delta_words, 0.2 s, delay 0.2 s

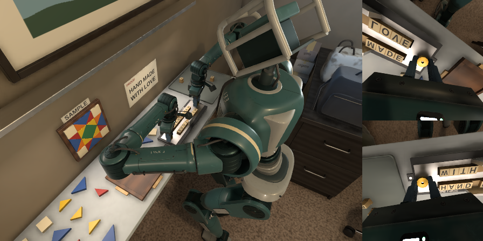R 75 760 839, 0 100 0, -39 0 -92, 27. L -58 760 611, -1 100 0, -21 0 -98, 27. Base. Camera 802, -1 73 68, 100 1 0

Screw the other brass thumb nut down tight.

R right 0 cw 53 tipleft 1 close 12 L right 1 near 1 tipnear 1 cw 53 close 13 B500500500
